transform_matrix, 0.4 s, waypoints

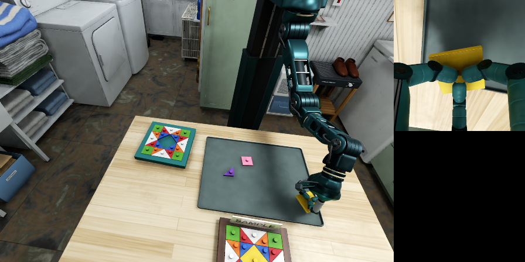R 695 -103 58, 1 0 -100, -85 53 -1, 8, tips 0 -12 136, 11 6 136, -11 7 136. Base. Camera 928 -573 732, -67 13 -73, 15 99 4
matrix: -0.530 -0.848 0.010 0.695 -0.848 0.530 0.003 -0.103 -0.008 -0.007 -1.000 0.058; gripper: 0.008; thumb: 0.000 -0.012 0.136; index: 0.011 0.006 0.136; middle: -0.011 0.007 0.136
base: 0.000 0.000 0.000

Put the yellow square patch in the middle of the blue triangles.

matrix: -0.744 -0.668 0.007 0.679 -0.668 0.744 0.000 -0.068 -0.006 -0.004 -1.000 0.075; gripper: 0.000; thumb: 0.000 0.000 0.127; index: -0.006 -0.004 0.121; middle: 0.007 -0.003 0.120
